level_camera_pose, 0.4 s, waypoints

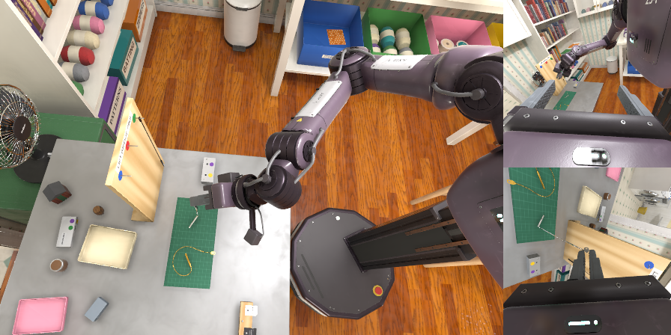R -63 645 171, -75 66 4, -64 -72 -27, 7. L 359 399 -170, -37 25 89, 90 33 29, 110. Base. Camera 882, 8 93 37, 100 -9 0
R484661293425566504436428473007 L590600208463525589590533529110 B500500500

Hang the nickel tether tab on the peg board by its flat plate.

R480643298422563505441425530000 L590600207
